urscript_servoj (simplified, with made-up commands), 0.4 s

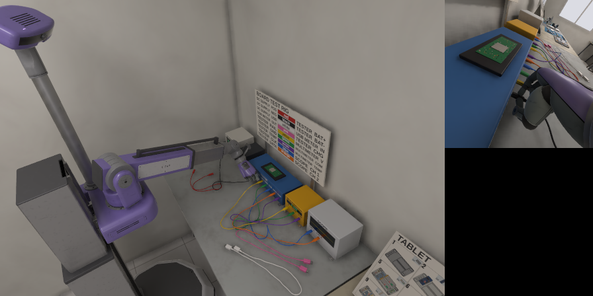R joints -11 69 180 -43 -73 129, 712 0 28, 28 -5 -96, -13 -99 1, 0, tips 15 38 104, 19 57 104, 7 32 70, -8 29 64, -17 31 57. Torso joints 697. Base. Camera 27 -977 1098, 38 73 -57, 84 -53 -12
servoj([-0.1956, 1.2104, 0.180, -0.7440, -1.2780, 2.2462])
rq_move(255)
set_thumb([0.015, 0.038, 0.104])
set_index([0.019, 0.057, 0.104])
set_middle([0.007, 0.032, 0.070])
set_ring([-0.008, 0.029, 0.064])
set_little([-0.017, 0.031, 0.057])
set_torso([0.697])
set_base([0.000, 0.000, 0.0000])

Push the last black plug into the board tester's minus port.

servoj([-0.1924, 1.2170, 0.193, -0.7395, -1.3004, 2.2621])
set_thumb([0.020, 0.057, 0.088])
set_index([0.024, 0.039, 0.090])
set_ring([-0.008, 0.029, 0.063])
